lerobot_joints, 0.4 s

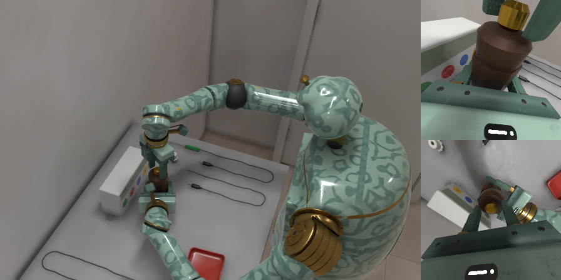R joints 94 4 -79 66 -139 122 140, 537 3 172, 0 0 -100, -85 52 -1, 46. L joints 39 22 -44 89 -103 44 -64, 542 -16 74, 34 -90 -26, -94 -35 0, 62. Torso joints 347. Base. Camera 155 862 1199, 18 -70 -69, -95 -31 6
{"right_j1.pos": 94.3, "right_j2.pos": 3.6, "right_j3.pos": -79.4, "right_j4.pos": 65.7, "right_j5.pos": -139.0, "right_j6.pos": 122.4, "right_j7.pos": 140.4, "right_grip.pos": 42, "left_j1.pos": 39.2, "left_j2.pos": 22.5, "left_j3.pos": -44.0, "left_j4.pos": 88.7, "left_j5.pos": -102.5, "left_j6.pos": 43.8, "left_j7.pos": -64.3, "left_grip.pos": 57, "t1.pos": 347.3, "forward.pos": 0.0, "left.pos": 0.0, "turn_left.pos": 0.0}

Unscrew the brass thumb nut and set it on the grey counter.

{"right_j1.pos": 94.3, "right_j2.pos": 3.7, "right_j3.pos": -79.4, "right_j4.pos": 66.1, "right_j5.pos": -139.0, "right_j6.pos": 122.5, "right_j7.pos": 140.5, "right_grip.pos": 42, "left_j1.pos": 39.0, "left_j2.pos": 22.5, "left_j3.pos": -44.0, "left_j4.pos": 88.8, "left_j5.pos": -102.5, "left_j6.pos": 43.6, "left_j7.pos": -64.5, "left_grip.pos": 48, "t1.pos": 347.2, "forward.pos": 0.2, "left.pos": -0.1, "turn_left.pos": 0.0}
